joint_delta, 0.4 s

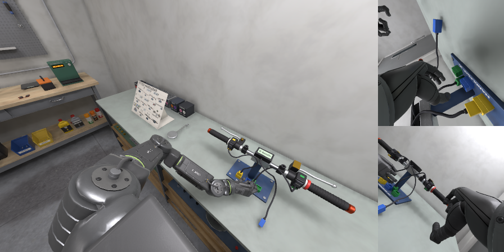R joints 5 75 -62 135 -57 -50 110, 391 -212 159, 62 16 -77, 75 19 64, 31, tips 12 9 91, 13 69 91, 5 36 62, -8 34 55, -18 32 50. L joints 49 38 -99 97 -56 -34 40, 530 52 80, 95 2 -31, -2 100 -1, 28, tips 13 -20 104, 20 -60 105, 5 -60 105, -8 -33 55, -18 -33 50. Torso joints 871. Base. Head 43 40. Camera 115 57 691, 56 53 -64, 69 -73 0

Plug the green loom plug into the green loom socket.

R499500500499498500501499t500500500i500500500m500500500l500500500 L521440503410501535525501t499501501i500500501m500500501r500500501l500500501 B500500500
